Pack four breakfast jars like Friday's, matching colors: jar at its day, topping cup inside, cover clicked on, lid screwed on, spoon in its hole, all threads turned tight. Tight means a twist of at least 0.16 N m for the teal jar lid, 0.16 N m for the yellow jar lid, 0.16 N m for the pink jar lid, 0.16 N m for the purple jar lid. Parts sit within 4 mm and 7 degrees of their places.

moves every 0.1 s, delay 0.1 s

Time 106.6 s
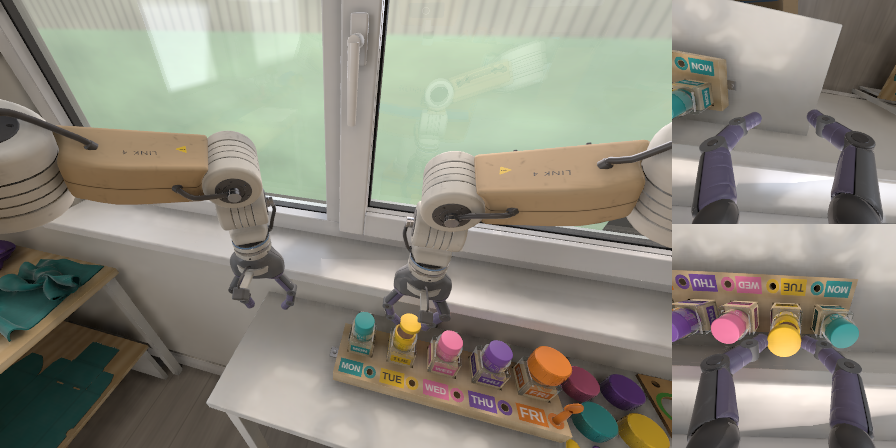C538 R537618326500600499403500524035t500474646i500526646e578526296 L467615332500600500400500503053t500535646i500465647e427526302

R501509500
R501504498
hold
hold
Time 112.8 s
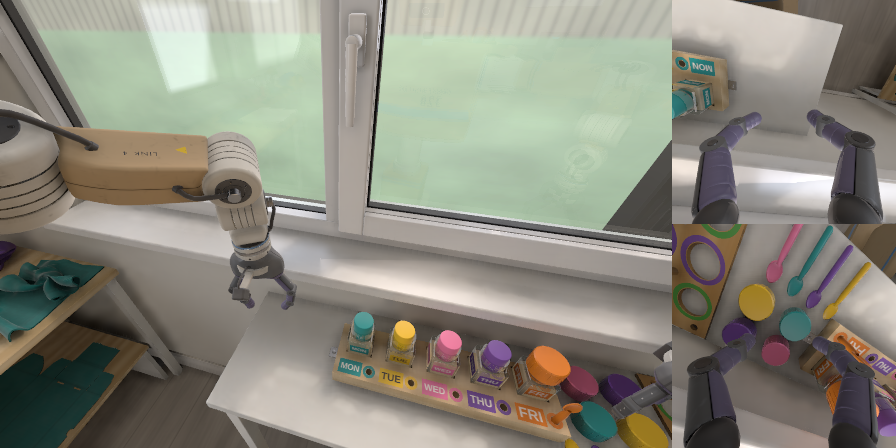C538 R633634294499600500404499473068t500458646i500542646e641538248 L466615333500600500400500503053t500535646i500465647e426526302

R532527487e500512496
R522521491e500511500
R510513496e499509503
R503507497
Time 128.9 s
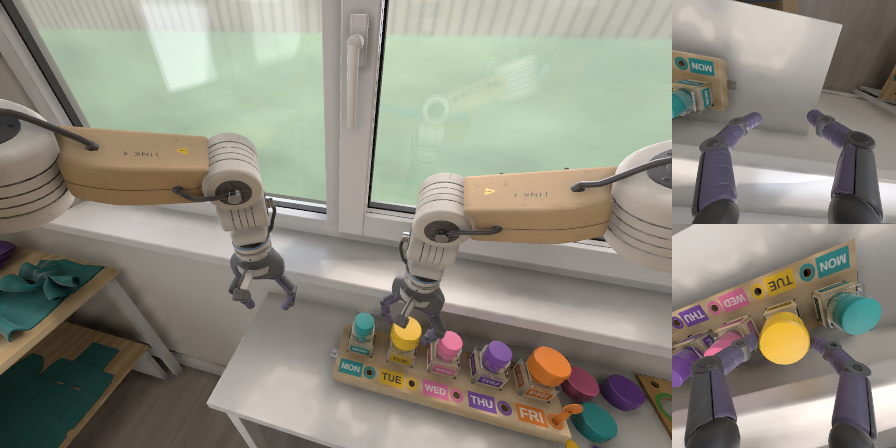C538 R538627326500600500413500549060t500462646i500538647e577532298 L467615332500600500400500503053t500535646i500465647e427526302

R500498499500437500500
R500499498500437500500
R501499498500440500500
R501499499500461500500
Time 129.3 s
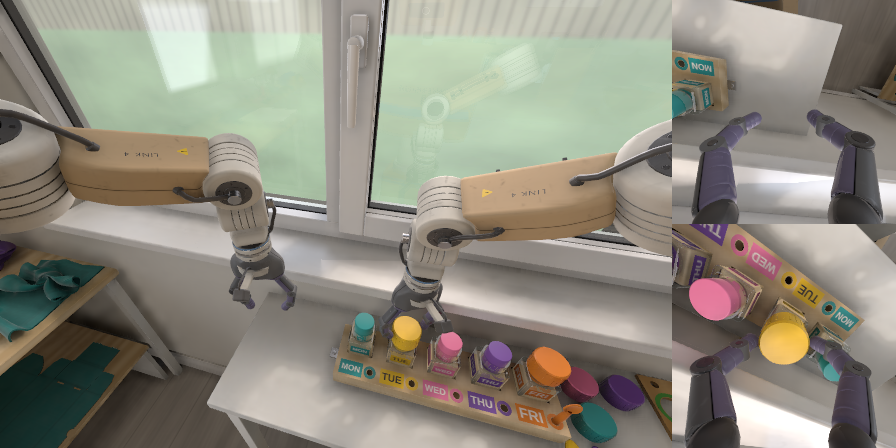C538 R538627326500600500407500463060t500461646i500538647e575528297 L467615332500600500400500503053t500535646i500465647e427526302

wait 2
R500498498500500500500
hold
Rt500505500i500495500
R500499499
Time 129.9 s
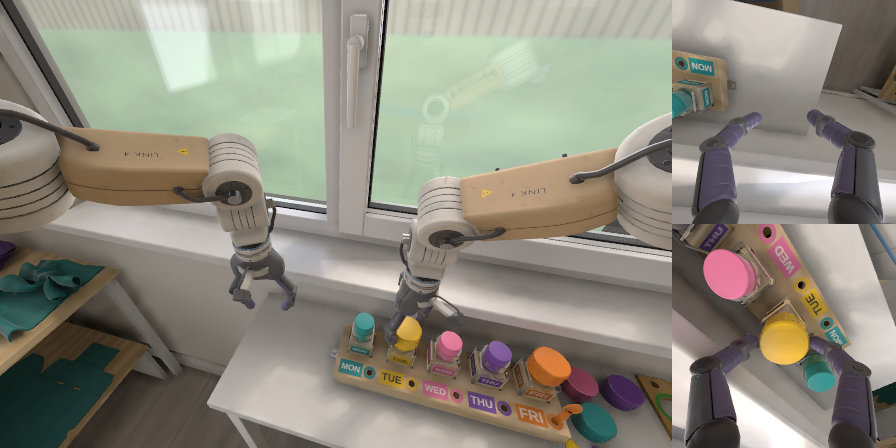C538 R538627326500600500419500442060t500461646i500538647e574526297 L467615332500600500400500503053t500535646i500465647e427526302

R500499499500499500500t500505500i500495500
R500499499500498500500t500501500i500498500
Rt500505499i500492499
R500499499500500500500t500510498i500485497
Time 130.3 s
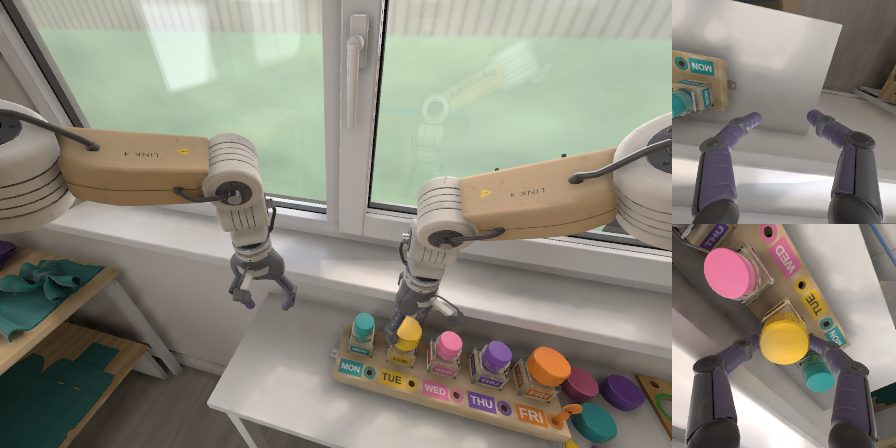C538 R537627326500600500419500441055t500465646i500536647e573526297 L467615332500600500400500503053t500535646i500465647e427526302

R500499499500506500500t500512497i500482496
R500499499500526500500
R500500499501547500500t500512498i500482496
R501500498501559500500
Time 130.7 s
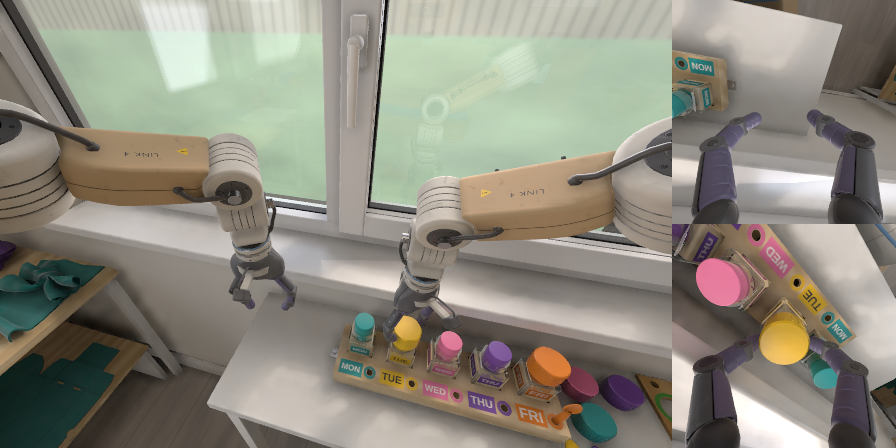C538 R537627326500600500408500461052t500466646i500534646e574527297 L467615332500600500400500503053t500535646i500465647e427526302

R501500498500560500500
R500500499500560500500
R500500499500562500500e501514501
R500500499500562500500
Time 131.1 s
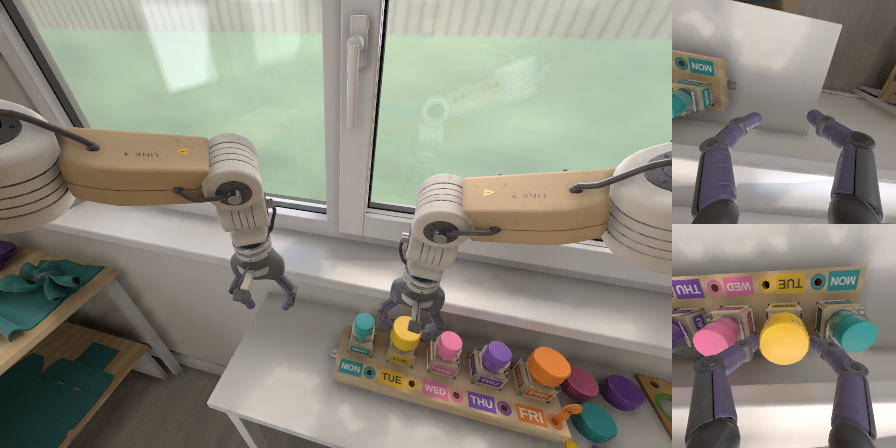C538 R537627326500600500410500544052t500466646i500534646e577533298 L467615333500600500400500503053t500535646i500465647e427526302

R501500499500557500500e500504501
R501500499500538500500
hold
R500500498500503500500
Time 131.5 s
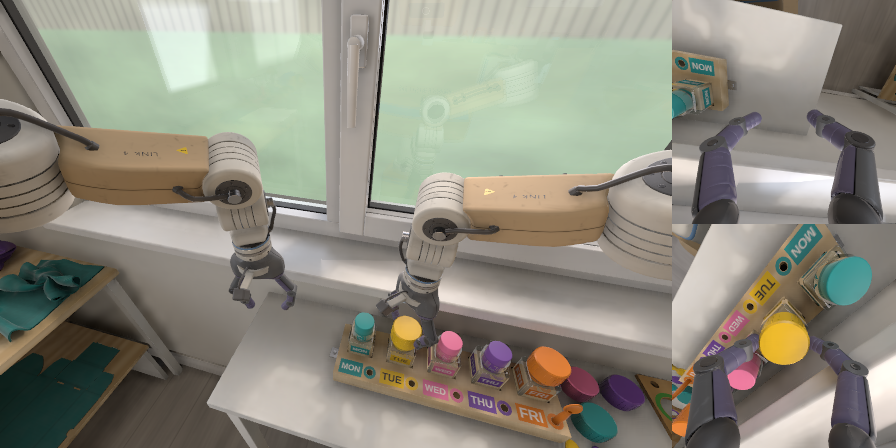C538 R538627326500600500455500589052t500466646i500534646e577535298 L467615333500600500400500503053t500535646i500465647e427526302

hold
hold
R501499499501498500500t500509499i500487498
Rt500503500i500495500
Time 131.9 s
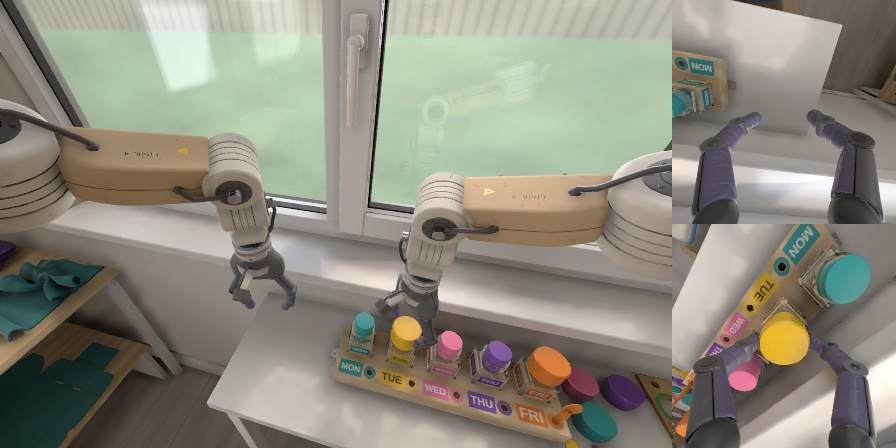C538 R537627326500600500456500590052t500466646i500534646e577535298 L467615333500600500400500503053t500535646i500465647e427526302

R501499499500500500500t500499500i500501500
R500499499500498500500t500497500i500503500
R500499499500479500500t500497500i500503500
R500498498500458500500
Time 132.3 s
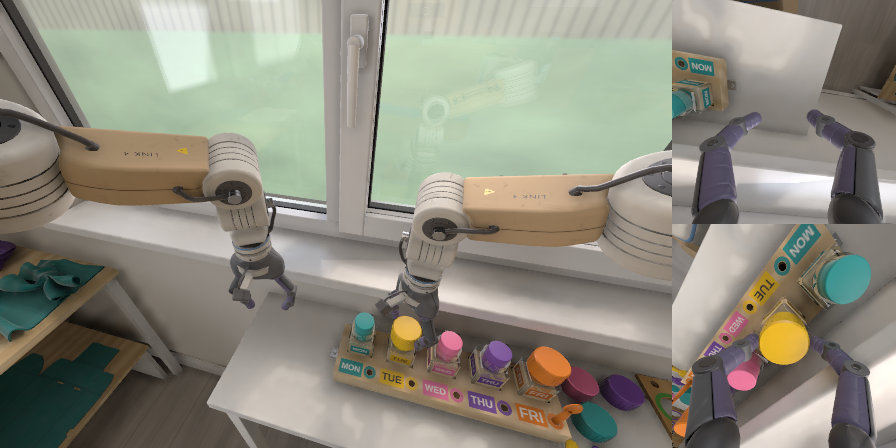C538 R537627326500600500453500588057t500463646i500536647e577535298 L467615333500600500400500503053t500535646i500465647e427526302

R500498498500444500500e494488499
R500498498500438500500t500499500i500501500
R500498499500438500500
R500498499500437500500e492487498
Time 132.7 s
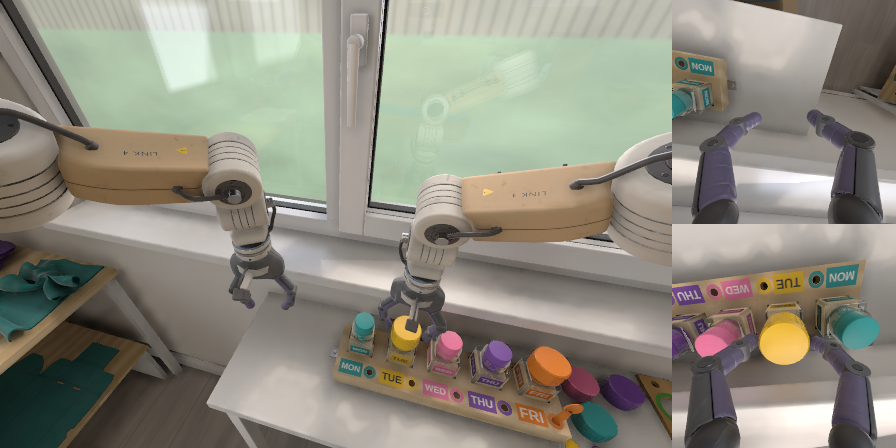C538 R537627326500600500404500529060t500461646i500538647e576531297 L467615332500600500400500503053t500535646i500465647e427525302

R501499499500436500500
R501498499500440500500e495494499
R500498498500463500500
R500499498500485500500
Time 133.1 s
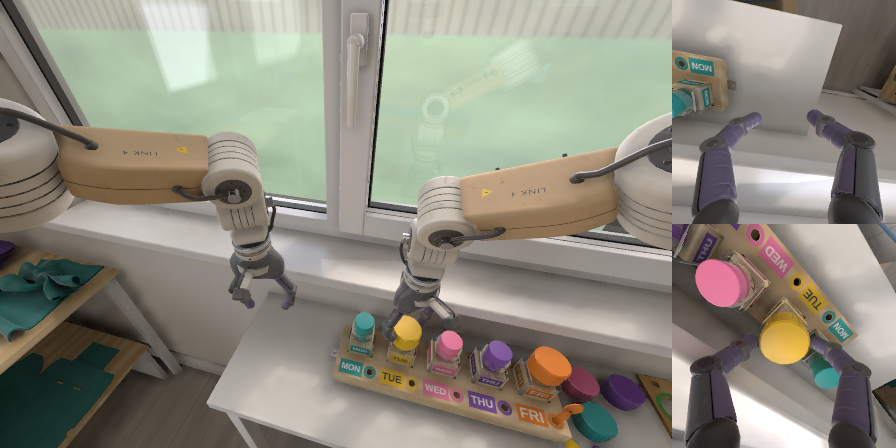C538 R538626326500600500415500447060t500461646i500538647e574526297 L467615332500600500400500503053t500535646i500465647e427525302

hold
hold
Rt500505500i500495500
R501499499500499500500
Rt500505500i500495500
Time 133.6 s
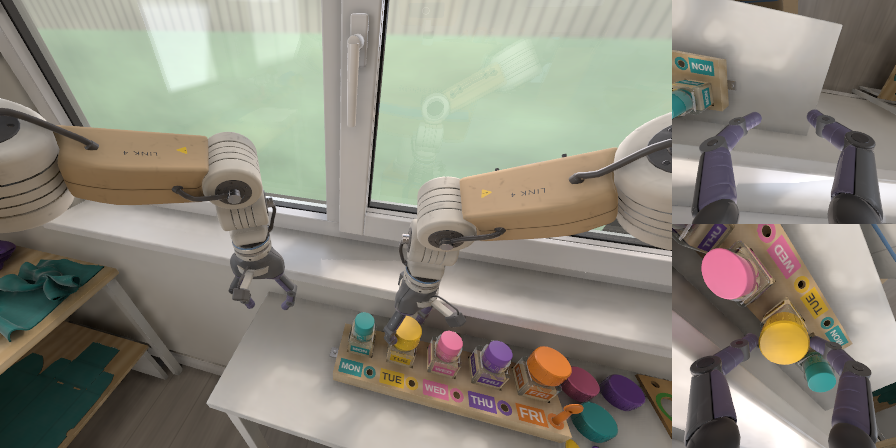C538 R537627326500600500418500443059t500462646i500537647e574526297 L467615332500600500400500503053t500535646i500465647e427525302

R501498499500499500500t500502499
R500498498500501500500t500506499i500489498
R500499498500506500500t500510498i500483497
R500500499500525500500t500511498i500482496
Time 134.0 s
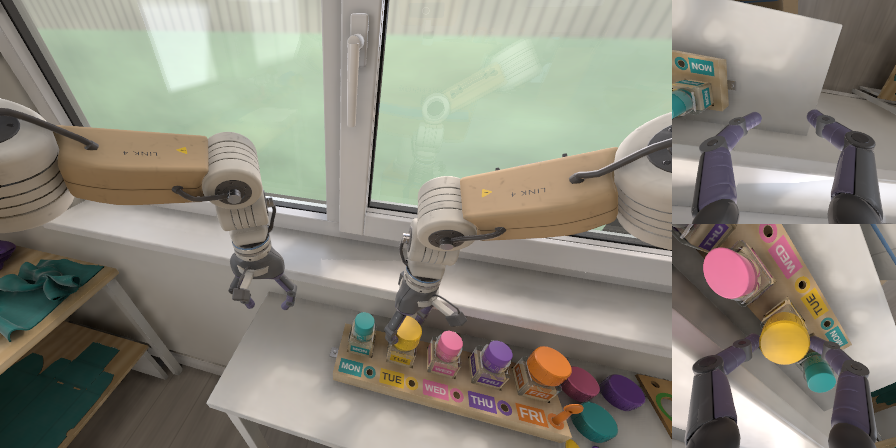C538 R538626326500600500419500442054t500465646i500536647e574526297 L467615332500600500400500503053t500535646i500465647e427525302

R501500499500546500500t500513497i500482496
R501500499500557500500
R501500499500560500500t500512498
R500500499500561500500e504513502
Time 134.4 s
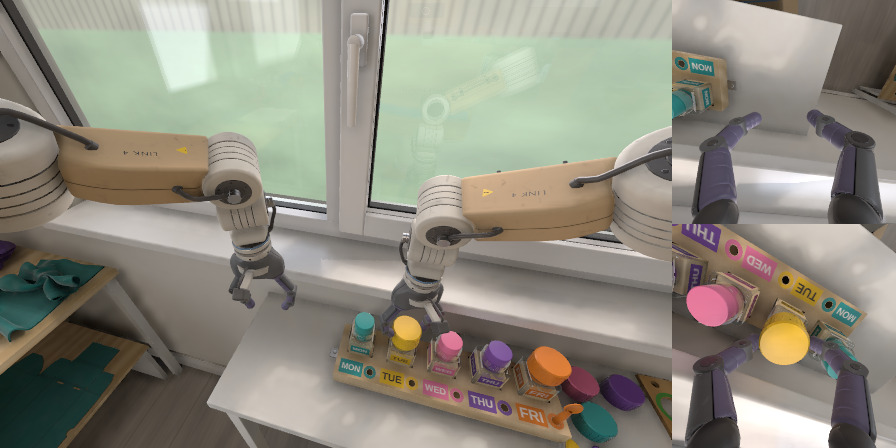C538 R538627326500600500400500492052t500466646i500535646e576530297 L467615332500600500400500503053t500535646i500465647e427525302

R500500499500560500500
R500500499500560500500
R501500498500557500500e500505500
R501499499501538500500
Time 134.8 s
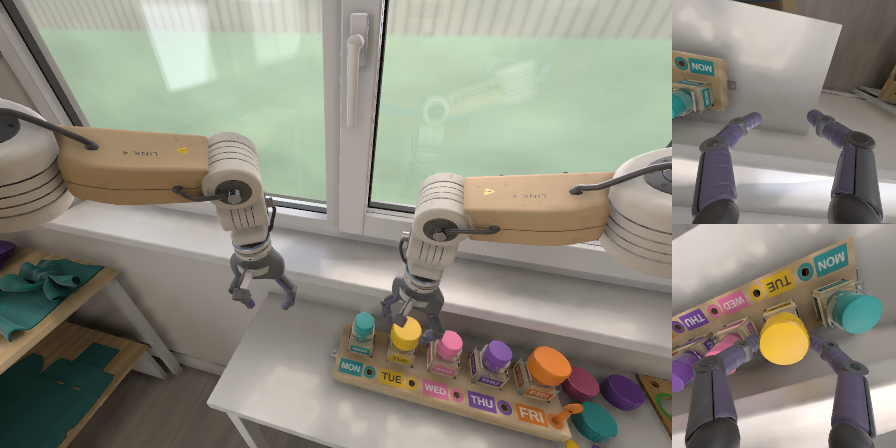C538 R537627326500600500428500569052t500465646i500534646e578535298 L467615333500600500400500503053t500535646i500465647e427525302

R501499499501515499500
R501499499500503500500
hold
hold
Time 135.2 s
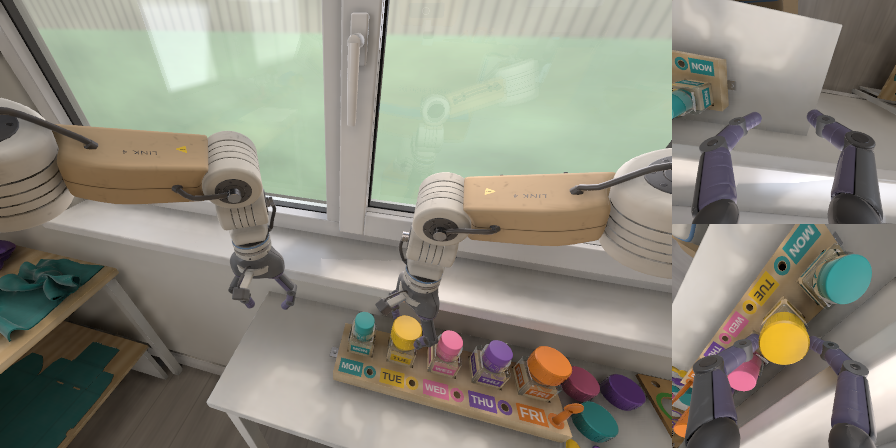C538 R538627326500600500455500589052t500466646i500534646e578534298 L467615332500600500400500503053t500535646i500465647e427525302

R500499498500499500500t500509499i500487498
Rt500503500i500495500
Rt500499500i500501500
R501499499t500497500i500503500
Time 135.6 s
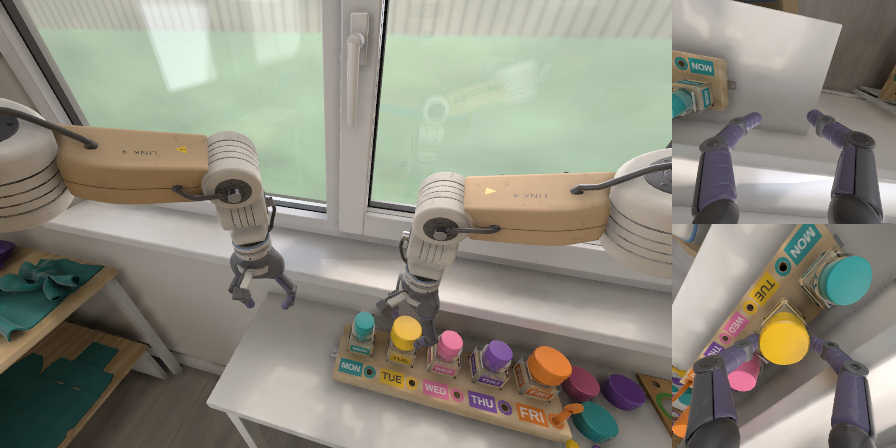C538 R537627326500600499454500589054t500465646i500535647e578534298 L467615332500600500400500503053t500535646i500465647e427525302

R501499499501493500500t500497500i500503500
R500498499501482500500
R500498498500465500500
R500499498500451500500t500499500
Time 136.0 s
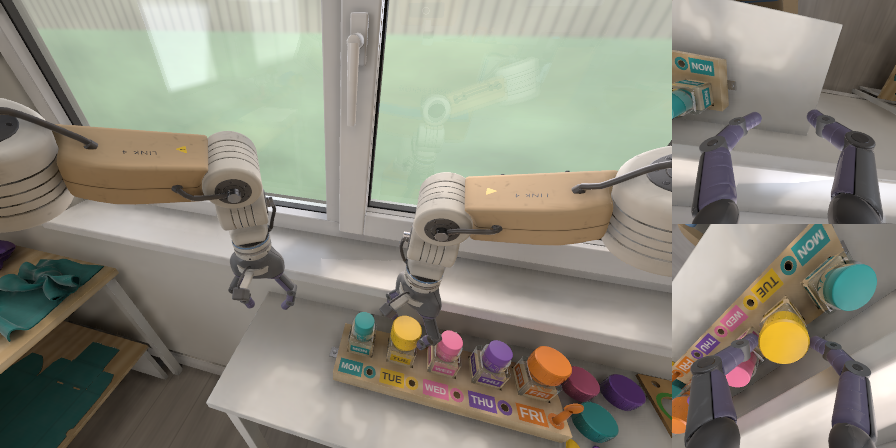C538 R538626326500600500440500580059t500462646i500538647e578534298 L467615332500600500400500503053t500535646i500465647e427525302

R500499499500445500500e492488499
R500498499500443500500
R500498499500443500500
R500499498500447500500
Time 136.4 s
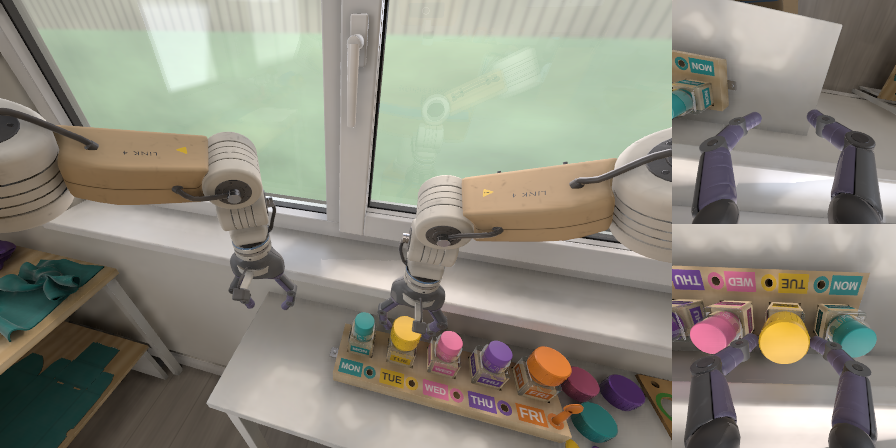C538 R538627326500600500401500516060t500461646i500538647e576529297 L467615332500600500400500503053t500535646i500465647e427525302

R501498499500464500500
hold
hold
R500499498
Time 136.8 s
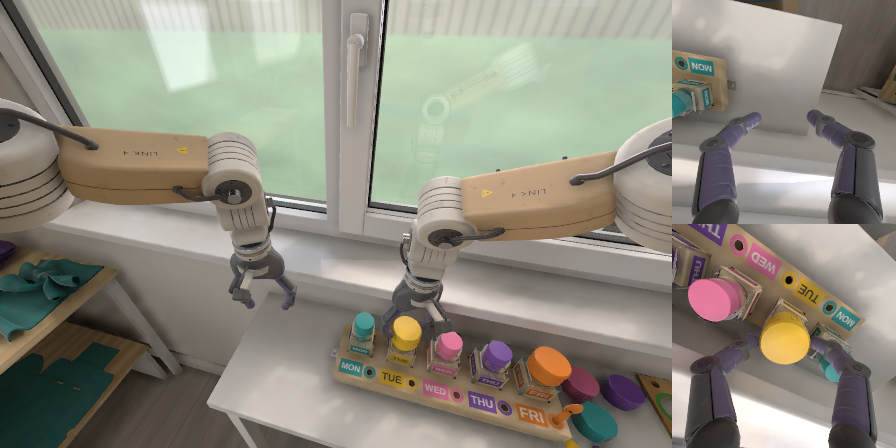C538 R538627326500600500403500474060t500461646i500538647e574527297 L467615332500600500400500503053t500535646i500465647e427525302

Rt500505500i500495500
R500499498500499500500
Rt500505500i500495500
R500498499500498500500t500501500i500499500
Rt500509498i500487497
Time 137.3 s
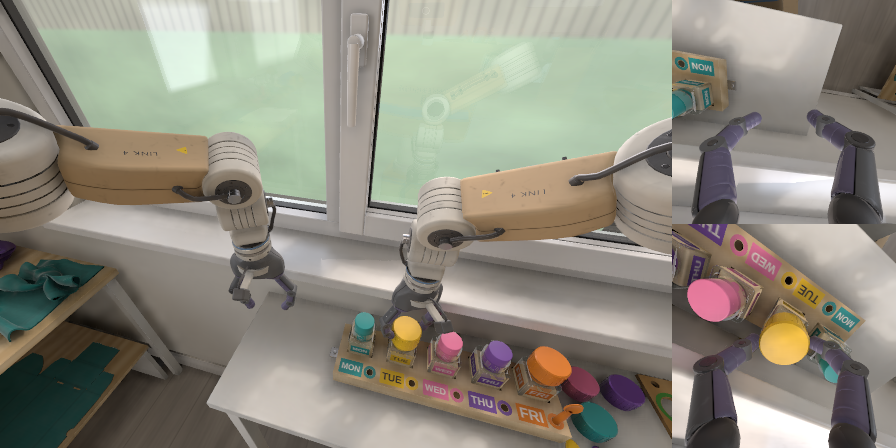C538 R538627326500600500404500473054t500465646i500536647e574527297 L467615332500600500400500503053t500535646i500465647e427525302

R501499499500500500500t500518496i500474493
R501499499500506500500t500523493i500466489
R500499499500522500500e499505501
R500500498500540500500t500523493i500466489
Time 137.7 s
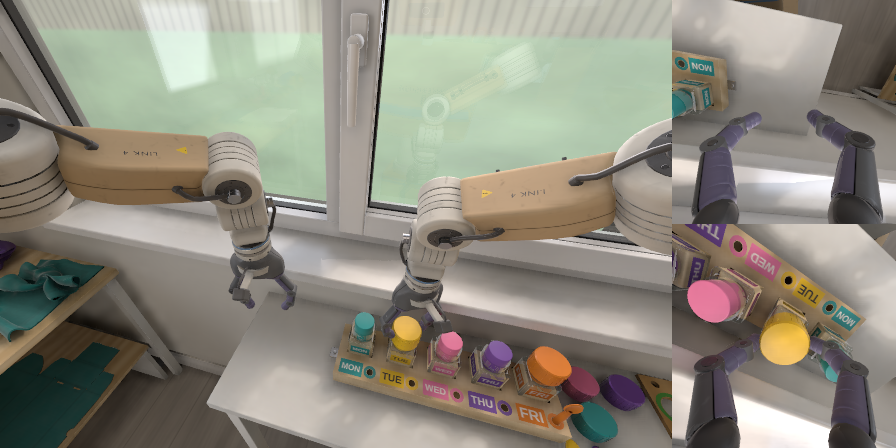C538 R538627326500600500402500478051t500467646i500534646e574527297 L467615332500600500400500503053t500535646i500465647e427525302

R500500498501550500500
R500500499500550500500
R500499499500543500500e499508501
R500499499500533500500
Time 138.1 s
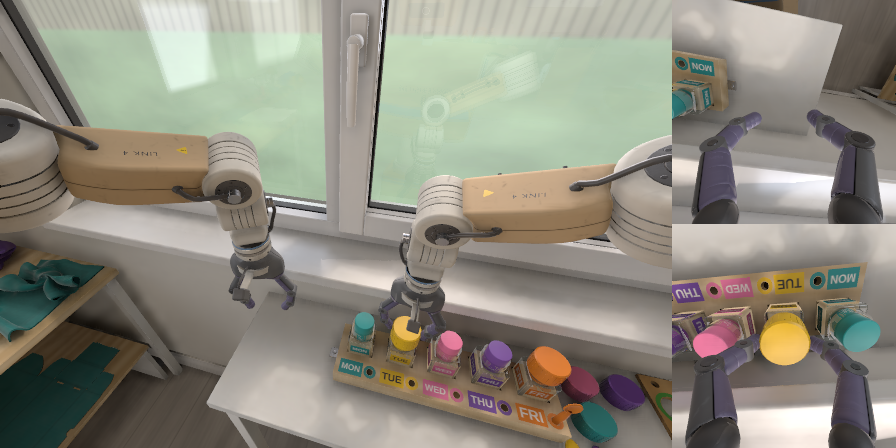C538 R537627326500600500410500543050t500467646i500534646e576531298 L467615333500600500400500503053t500535646i500465647e427525302

R500499499500519500500
R500499499500508500500
hold
hold
